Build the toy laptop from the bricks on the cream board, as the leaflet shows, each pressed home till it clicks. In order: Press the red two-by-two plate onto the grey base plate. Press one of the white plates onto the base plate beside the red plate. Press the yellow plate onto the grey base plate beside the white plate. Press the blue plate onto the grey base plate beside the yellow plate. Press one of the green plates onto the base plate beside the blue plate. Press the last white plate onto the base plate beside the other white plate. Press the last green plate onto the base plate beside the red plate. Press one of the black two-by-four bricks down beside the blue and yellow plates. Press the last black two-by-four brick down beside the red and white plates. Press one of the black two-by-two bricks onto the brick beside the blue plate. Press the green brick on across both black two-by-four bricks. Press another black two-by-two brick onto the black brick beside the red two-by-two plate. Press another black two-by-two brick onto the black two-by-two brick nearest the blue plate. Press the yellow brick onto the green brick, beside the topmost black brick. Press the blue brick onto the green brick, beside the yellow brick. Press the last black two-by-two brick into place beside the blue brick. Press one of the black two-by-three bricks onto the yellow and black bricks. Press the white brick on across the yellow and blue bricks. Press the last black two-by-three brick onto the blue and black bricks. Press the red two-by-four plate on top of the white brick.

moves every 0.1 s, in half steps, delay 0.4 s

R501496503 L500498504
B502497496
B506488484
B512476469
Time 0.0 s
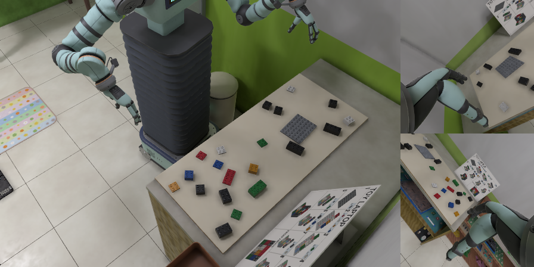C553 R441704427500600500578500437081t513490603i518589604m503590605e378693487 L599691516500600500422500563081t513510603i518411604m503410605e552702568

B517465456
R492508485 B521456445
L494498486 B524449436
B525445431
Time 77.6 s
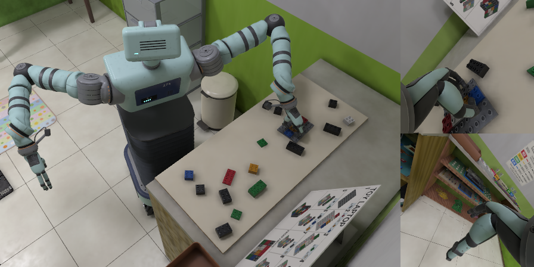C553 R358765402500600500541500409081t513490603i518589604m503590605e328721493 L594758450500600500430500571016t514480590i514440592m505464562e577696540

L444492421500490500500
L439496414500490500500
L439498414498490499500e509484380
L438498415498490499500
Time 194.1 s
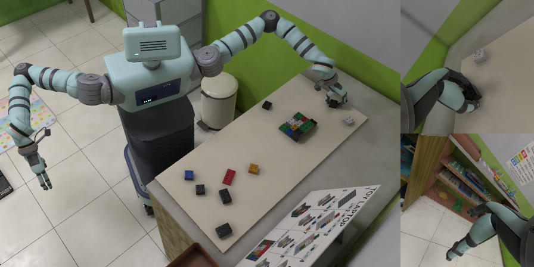C553 R358765402500600500541500409081t513490603i518589604m503590605e328721493 L647760490500600501405500532033t513482604i520437606m505437605e573696546

Lt500497500i500501500m500501500
Lt501487497i499505499m500505498
Lt502477494i499509498m500508497
Lt502476492i499511497m499510496
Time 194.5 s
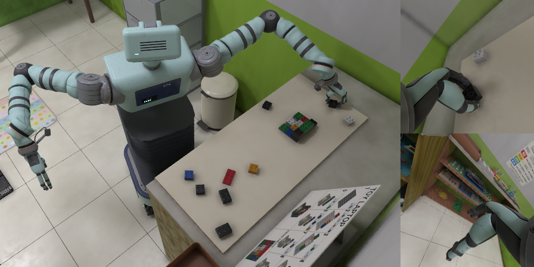C553 R358765402500600500541500409081t513490603i518589604m503590605e328721493 L647760490500600501405500532030t513482604i520441605m505440605e573696546

Lt502476492i499512496m499511496
Lt502477493i498513497m499512496
hold
hold
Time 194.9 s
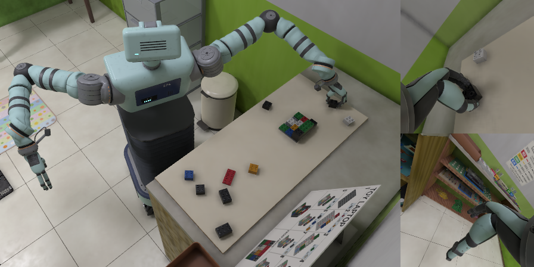C553 R358765402500600500541500409081t513490603i518589604m503590605e328721493 L647760490500600501405500532027t513480604i520441605m506441605e573696546

hold
L496482500500504500500e496504507
L490466493500510500500e494506511
L471458473500520500500
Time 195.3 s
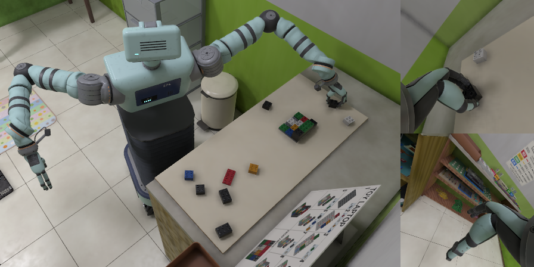C553 R358765402500600500541500409081t513490603i518589604m503590605e328721493 L647760490500600501405500532026t513480604i520441605m505442605e573696546

L450460453500526500500
L433470438500530500500
L426478429499530502500
L426484429497530501500e505504496
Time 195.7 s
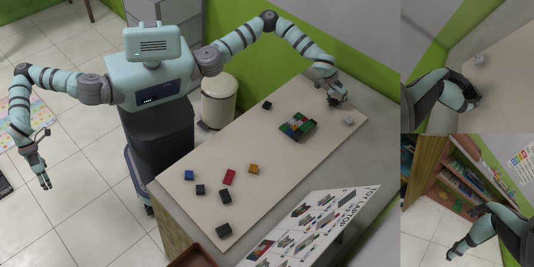C553 R358765402500600500541500409081t513490603i518589604m503590605e328721493 L645756488500600501407500537026t513480604i520441606m505442605e572696548

L431488434500532500500e508506493
L440492443500532500500
L452498454499530502500
L467504469499522502500
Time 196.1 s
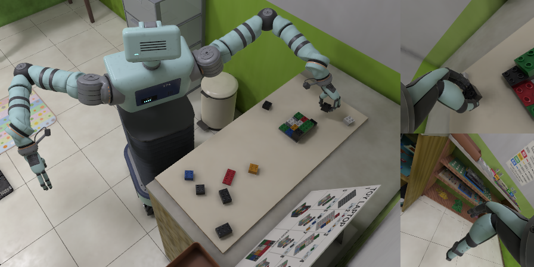C553 R358765402500600500541500409081t513490603i518589604m503590605e328721493 L633750476500600501416500554026t513480604i520442606m505442605e571695549

L480508483499512502500
L489506494
L497500501498502499500
hold
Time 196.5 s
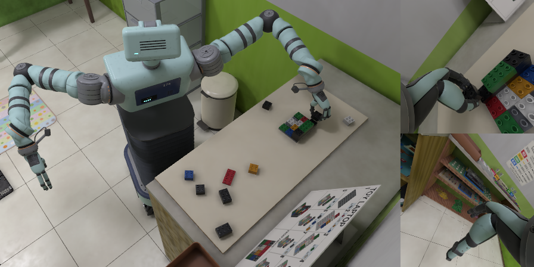C553 R358765402500600500541500409081t513490603i518589604m503590605e328721493 L620749464501600501431500572026t513480604i520442606m505442605e572696547

hold
L498500499498500504500
L496502498497500505500
L496502500
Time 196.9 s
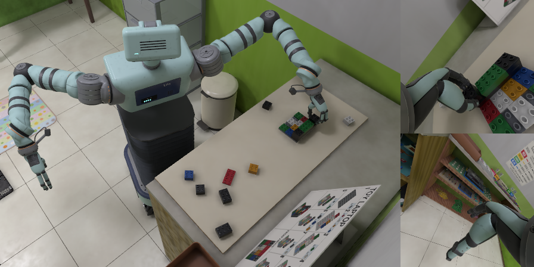C553 R358765402500600500541500409081t513490603i518589604m503590605e328721493 L618751461501600500435500576026t513480604i520442606m505442605e573696546

L497502501499502502500t501476492i499513496m500511496
hold
L500500500
L500500500
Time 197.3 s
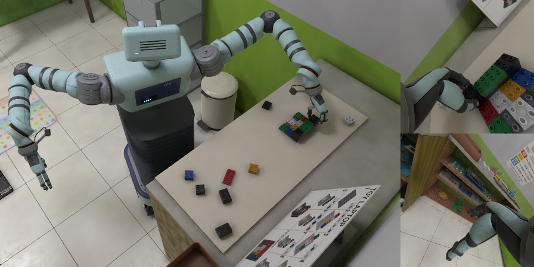C553 R358765402500600500541500409081t513490603i518589604m503590605e328721493 L617752461498600499435500576026t513480604i520442606m505442605e573696546

L500502500
L499502502
hold
L499502502
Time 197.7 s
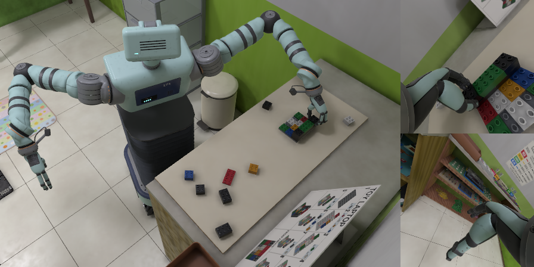C553 R358765402500600500541500409081t513490603i518589604m503590605e328721493 L617752460498600499436499577026t512480604i520442605m505441605e573696545

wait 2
L499498502
L499496502
L499492502
L498490504
Lt504476492
hold
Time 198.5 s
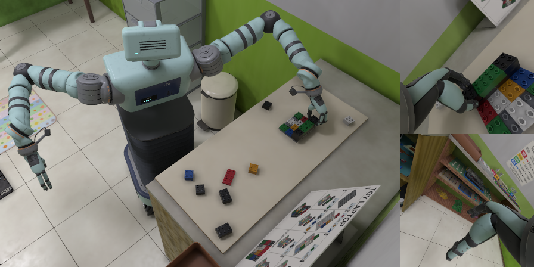C553 R358765402500600500541500409081t513490603i518589604m503590605e328721493 L617753460498600499436499577026t512480604i520442605m505441605e573696545

hold
L500496500499494497500
L499496502499490497500
L497498501499494497500
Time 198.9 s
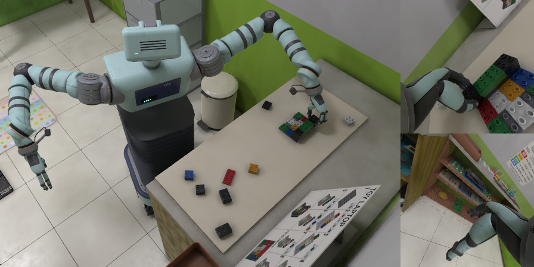C553 R358765402500600500541500409081t513490603i518589604m503590605e328721493 L617752461498600499436499577026t512480604i520442605m505441605e573696546

L497502501
hold
L500500500
L500500500
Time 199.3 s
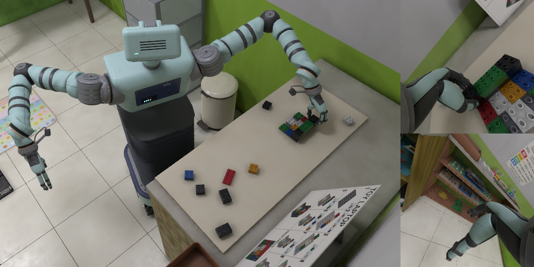C553 R358765402500600500541500409081t513490603i518589604m503590605e328721493 L617752461499600499433501574026t513480604i520442605m505442605e573695546

L500502500
L499502502
L499502502
hold
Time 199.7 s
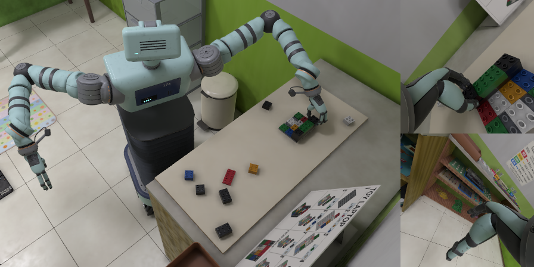C553 R358765402500600500541500409081t513490603i518589604m503590605e328721493 L617752460500600498433501574026t513480604i520442605m505442605e573695546

L499502502
hold
hold
L499506502t504469488i498516495m499515495
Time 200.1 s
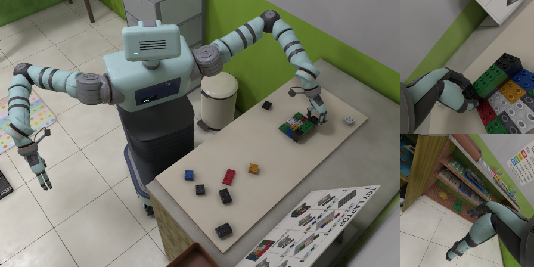C553 R358765402500600500541500409081t513490603i518589604m503590605e328721493 L617753460500600498433501574026t513480604i520442605m505441605e573695545

L499512502t504467486i498517494m499515494
L499518502m499516494
L501520503i497518494m500516494
L501522503
L501528503i498517495
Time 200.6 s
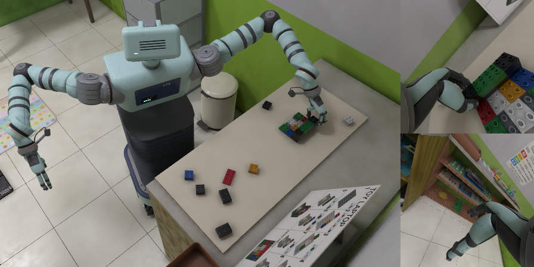C553 R358765402500600500541500409081t513490603i518589604m503590605e328721493 L617753460500600498433501574026t512480604i520442605m505441605e573695545

hold
hold
hold
L502514501t502483495i499509498m499509497
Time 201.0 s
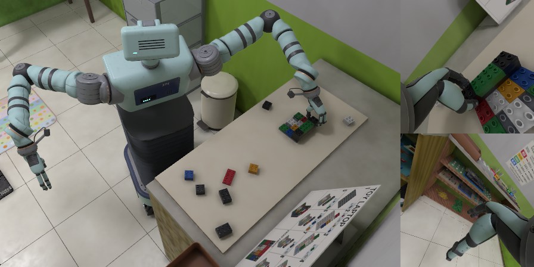C553 R357765402501600500541500409081t513490603i518589604m503590605e328721493 L617754460501600498433502574025t512479604i519442605m505441605e573695545

L502504501t500499500i499500500m500501500
L501502503t500501500i500499500m500499500
Lt500501500i500498500m500498500
Lt500501500i500498500m500498500
Lt500501500i500497500m500497500
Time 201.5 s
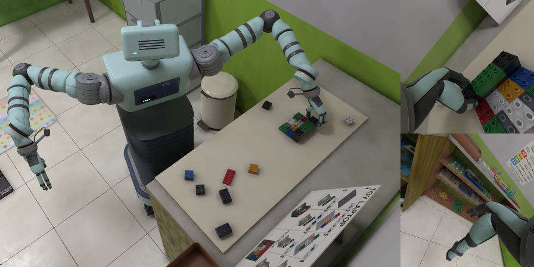C553 R357765402500600500541500409081t513490603i518589604m503590605e328721492 L617754460500600498433502574026t512480604i520441605m505441605e573695545

Lt500505500i500496500m500495500
Lt501504500m500496500
Li500499500m500499500
L500492500t501503501i500497500m500498501
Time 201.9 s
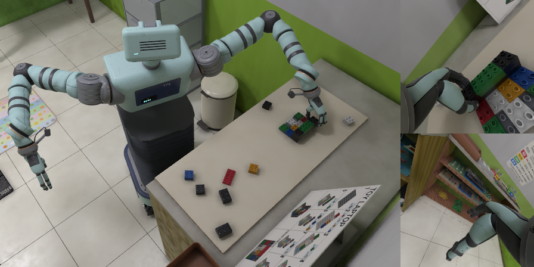C553 R358765402500600500541500409081t513490603i518589604m503590605e328721493 L617754460500600498433501574031t512482604i520439605m505439605e573695545

L498474499500502500500t500505501i500495500m500496501e500506500
L491456495500504500500e498506504
L467446480500508500500e501502498
L442448465502512501500
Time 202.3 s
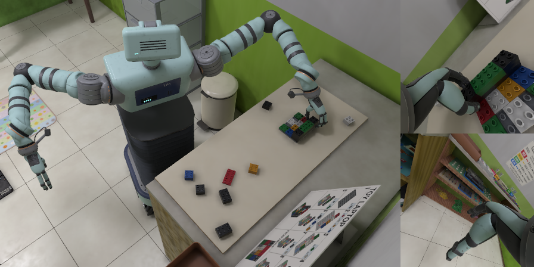C553 R358765402500600500541500409081t513490603i518589604m503590605e328721493 L617755460500600498433501574038t512486604i520436605m505435605e573695545

L423468453502514501500
L414488445500514500500
L411500442500514500500
L410504443500514500500
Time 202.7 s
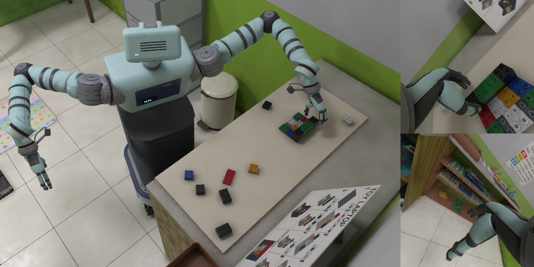C553 R358765402500600500541500409081t513490603i518589604m503590605e328721493 L612745457500600499436501577047t512490605i520431605m506431606e573696546

L410504443499514502500
L410504443499514502500
L410506443500514500500
L410506443500514500500
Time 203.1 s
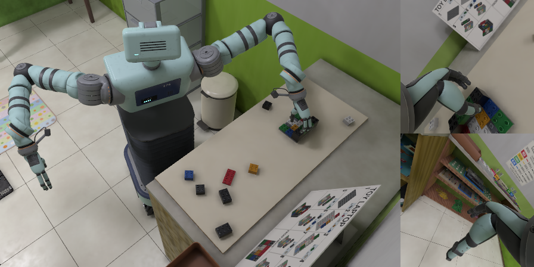C553 R358765402500600500541500409081t513490603i518589604m503590605e328721493 L596743446500600500443500582047t512490605i520431605m506431606e576694540

L410504443499514502500e516494418
L410504443499514502500e510490413
L410504443500514500500
L412506444500514500500
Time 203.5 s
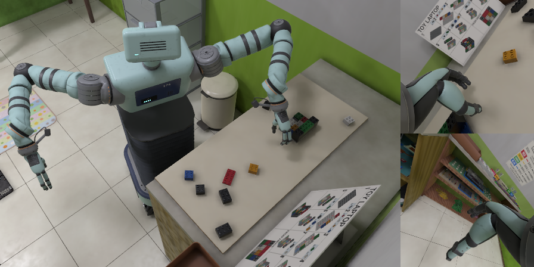C553 R358765402500600500541500409081t513490603i518589604m503590605e328721493 L574745432500600500453500589047t512490605i520431605m506431606e581694527

L412504444499514502500
L410504443499514502500
L410504443500514500500
L409504445500514500500
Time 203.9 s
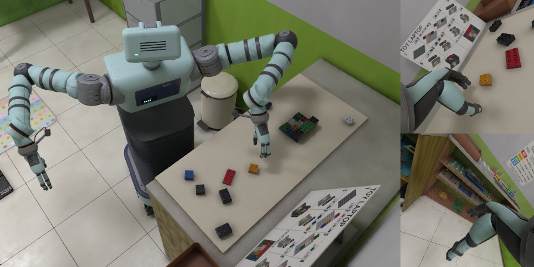C553 R358765402500600500541500409081t513490603i518589604m503590605e328721493 L554747419500600500463500593047t512490605i520431605m506431606e583692508

L412504444497514501500
L412504444497514501500
L414504445499514502500e447498416
L415504446500514500500e447500425
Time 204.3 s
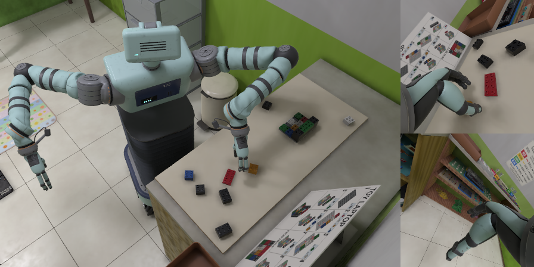C553 R358765402500600500541500409081t513490603i518589604m503590605e328721493 L534748406500600501473499596047t512490605i520431605m506431606e580692485

L425506454498514499500
L438510463497514501500
L459512474497510501500
L476514485499506502500
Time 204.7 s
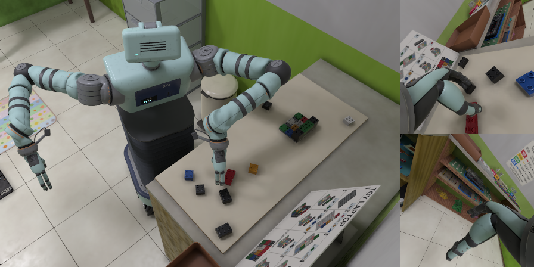C553 R358765402500600500541500409081t513490603i518589604m503590605e328721493 L515750393500600501483499599047t512490605i520431605m506431606e570692465

L489508494
hold
hold
hold
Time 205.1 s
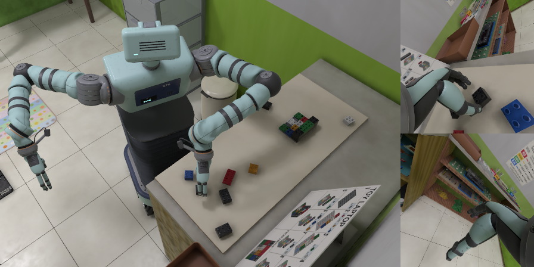C553 R358765402500600500541500409081t513490603i518589604m503590605e328721493 L502753385501600501492499600047t512490605i520431605m506431606e560694453

hold
hold
L503498504
L504498505
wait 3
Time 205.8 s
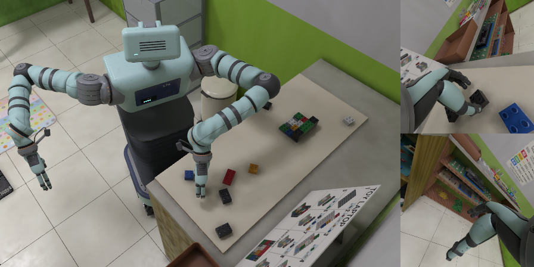C553 R358765402500600500541500409081t513490603i518589604m503590605e328721493 L502754385500600501492499600047t512490605i520431605m506431606e559695452

L500502504t501498500m500501500
L499508506t501492499i500504500m500504499
L499512506t500497500i500502500m500503500
L500514504t500495499i500503500m500503499
L501514503t500501500m500501500
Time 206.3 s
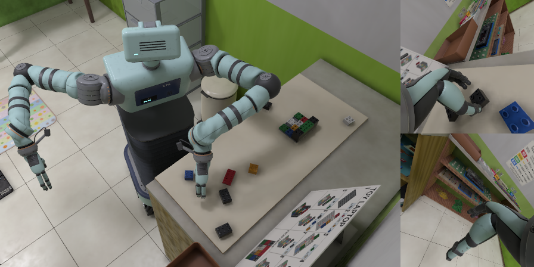C553 R358765402500600500541500409081t513490603i518589604m503590605e328721493 L502754385500600501492499600047t512490605i520431605m506431606e560696453

L501512503t500499500i500503500m500502500
L501510503t500498500i500502500
L501508503t501489498i500505499m500505499
Lt500498500i500501500m500501500
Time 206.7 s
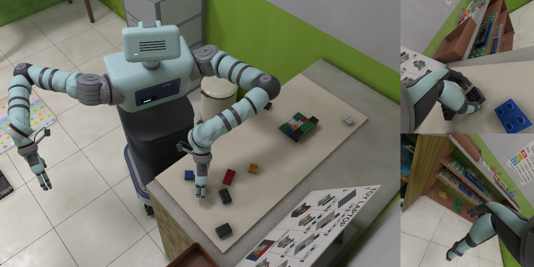C553 R358765402500600500541500409081t513490603i518589604m503590605e328721493 L502757386500600501493499600039t513485604i520433605m505434605e560697452

Lt500503500
Lt500500501i500501500m500501500
Lt501489498i499506499m500506499
Lt501479494i499510498m500510497
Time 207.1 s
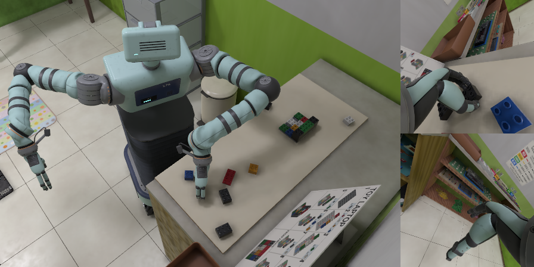C553 R358765402500600500541500409081t513490603i518589604m503590605e328721493 L502760386500600501492499600030t513480604i520437605m505437605e560699452

Lt499501500i500499500m500500501
Lt500494499i500504500m500504499
Lt501485496i499508499m499508498
Lt502477493i499511498m499511496
hold
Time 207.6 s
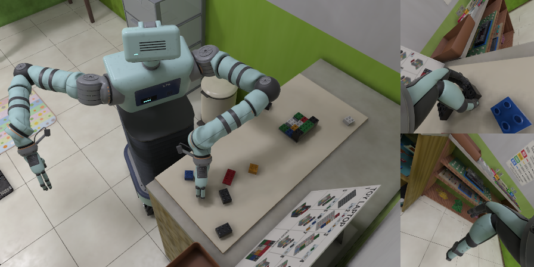C553 R358765402500600500541500409081t513490603i518589604m503590605e328721493 L502760386500600501492499600027t513479604i520439605m506439605e560699452

Lt502478493i499512497m500512496
hold
hold
L504480505500498500500
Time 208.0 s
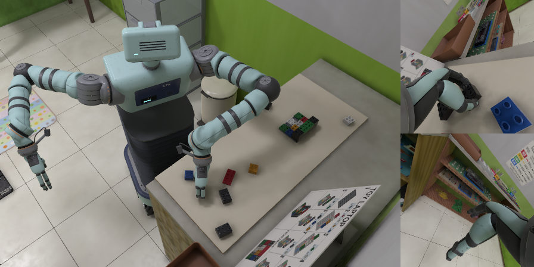C553 R358765402500600500541500409081t513490603i518589604m503590605e328721493 L502760386500600501492499600027t513478604i519439605m505440605e560699452

L513464509500496500500
L537460524500492500500
L561464539498488499500
L579474551500484500500
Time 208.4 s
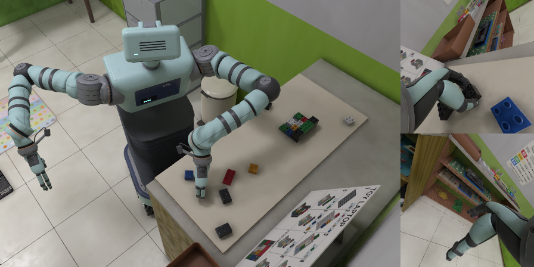C553 R358765402500600500541500409081t513490603i518589604m503590605e328721493 L502760386500600501492499600026t513479604i520440605m506440605e560699452

L590484557502484501500
L594488558500486500500
L594488558501486498500
L594488558503484499500
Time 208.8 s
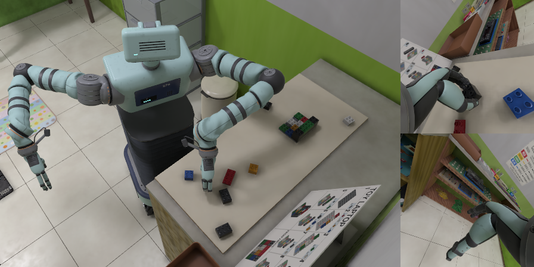C553 R358765402500600500541500409081t513490603i518589604m503590605e328721493 L509752390500600500487500599026t513479604i520440605m506440605e565694458

L594490558502484501500
L594490558500484500500
L592490557501484498500
L592488557501486498500
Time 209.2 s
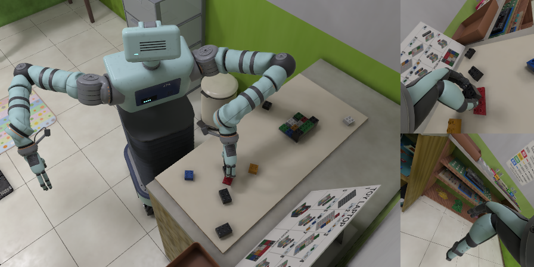C553 R358765402500600500541500409081t513490603i518589604m503590605e328721493 L529750402500600500476500597026t513479604i520440605m506440605e576692477

L592488557500486500500
L592488557500484500500
L592488557501484498500
L592490557501484498500
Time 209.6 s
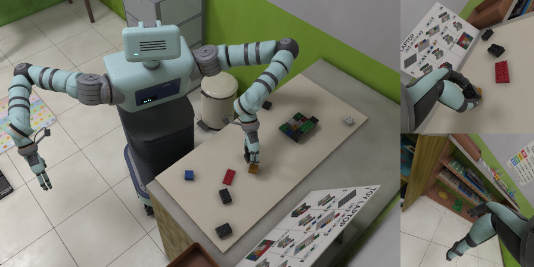C553 R358765402500600500541500409081t513490603i518589604m503590605e328721493 L549748415500600500464500593026t513479604i520440605m506440605e583692498

L590490557500486500500
L588490556502486501500
L583490553503484499500
L571494546501484498500
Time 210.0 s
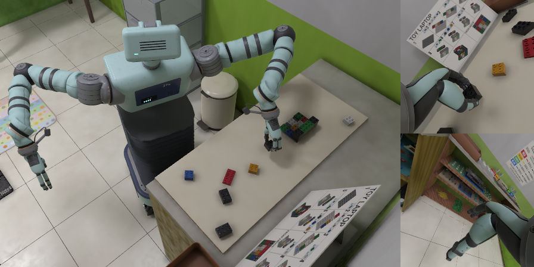C553 R358765402500600500541500409081t513490603i518589604m503590605e328721493 L570746427499600500454500589026t513479604i520440605m506440605e582693519

L556500536500486500500
L539506525500490500500e496508516
L521510516501494498500
L508504506
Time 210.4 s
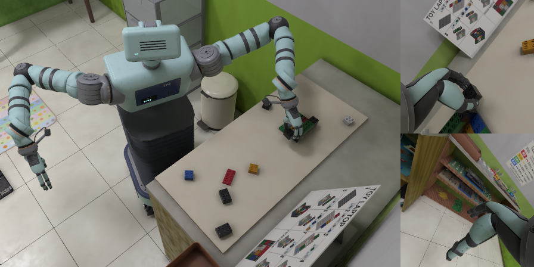C553 R358765402500600500541500409081t513490603i518589604m503590605e328721493 L587744438499600500445500584026t513479604i520440605m506440605e579694533

L501500503
hold
hold
hold
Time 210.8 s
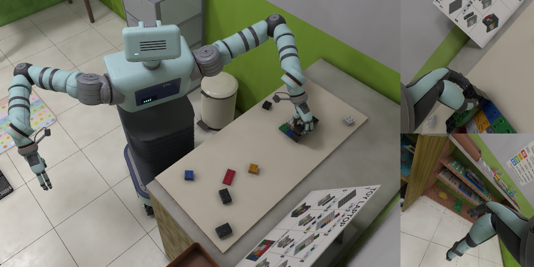C553 R358765402500600500541500409081t513490603i518589604m503590605e328721493 L598746445499600500438499578026t513479604i520440605m506440605e577695537

hold
L497496501
hold
L498496499
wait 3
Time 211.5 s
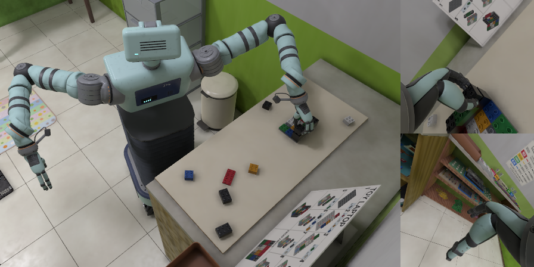C553 R358765402500600500541500409081t513490603i518589604m503590605e328721493 L598746445500600500438499578026t513479604i520440605m506440605e577695537

L498498504497496496500
L498498504497494492500
L499498502
L499500502499500497500
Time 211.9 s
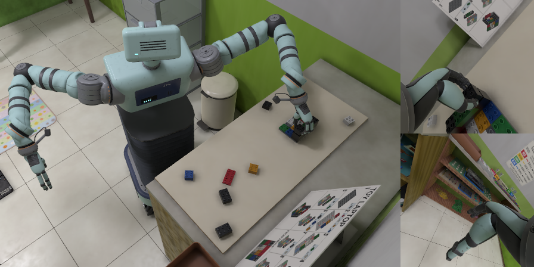C553 R358765402500600500541500409081t513490603i518589604m503590605e328721493 L598746445500600500438499578026t513479604i520440605m506440605e577695537

L499502502
hold
L502500501
L502502501
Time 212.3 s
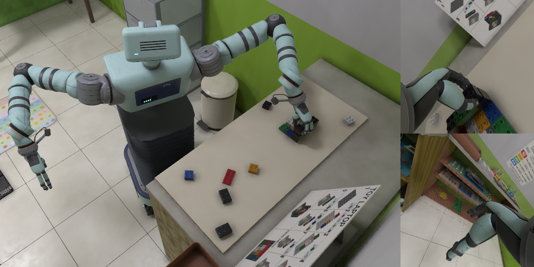C553 R358765402500600500541500409081t513490603i518589604m503590605e328721493 L598746445503600499436503576026t513479604i520440605m506440605e577695537

hold
L499500502
hold
L499500502
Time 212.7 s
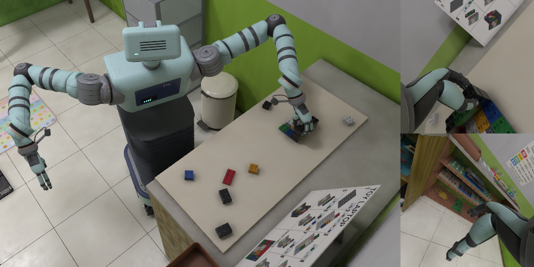C553 R358765402500600500541500409081t513490603i518589604m503590605e328721493 L599747445504600499436503577026t513479604i520440605m506440605e577695537

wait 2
L499506502t504470488i499515496m499515495
L499512502t504468486m499515494
L499516502i499516496
L499520502m499516494
L499522502
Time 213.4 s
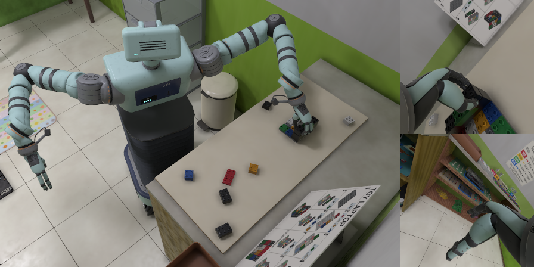C553 R358765402500600500541500409081t513490603i518589604m503590605e328721493 L599748445504600499436503577026t513479604i519440605m506440605e577695537

L499526502
L501528503
hold
L502526501
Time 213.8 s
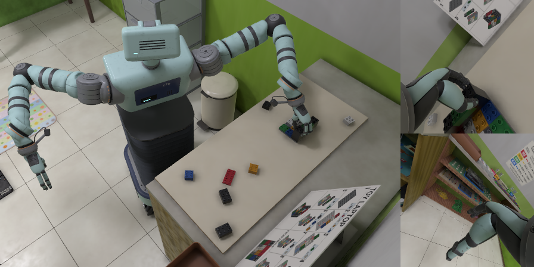C553 R358765402500600500541500409081t513490603i518589604m503590605e328721493 L598749445504600498436504577025t513477604i520439605m505440605e577694537

hold
L502524501t503476491i499513497m500512496
L502514501t501492498i499504499m500504499
L501504503t500501500i500499500m500499500
L501502503t500501500i500499500
Lt500501500i500498500m500498500
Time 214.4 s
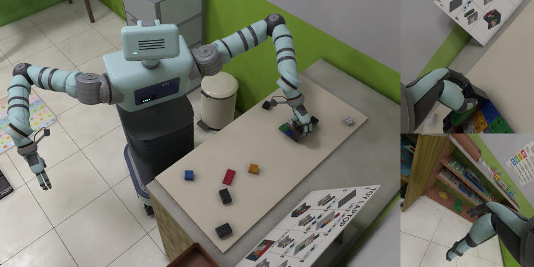C553 R357765402501600500541500409081t513490603i518589604m503590605e328721492 L598749445505600498436505577025t513477603i520439605m505440604e577695537

Lt500501500i500497500m500498500
L499498502t500504500i500495500m500495500
L499478502500496500500t500512500i500493500m500492500
L495458497500492500500t500510501i500495501m500494501
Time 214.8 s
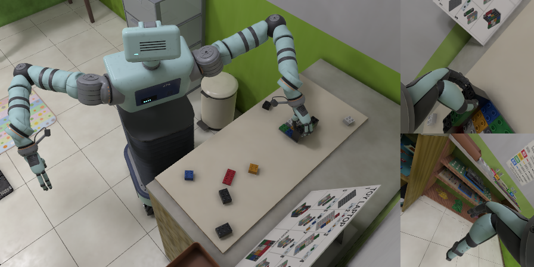C553 R358765402500600500541500409081t513490603i518589604m503590605e328721493 L598749444504600499436503577029t512480604i520438605m505438604e577695537

L475448482499486502500i500498501m500498501
L455450465499482502500
L438476451502478501500
L427502441502478501500i500500499
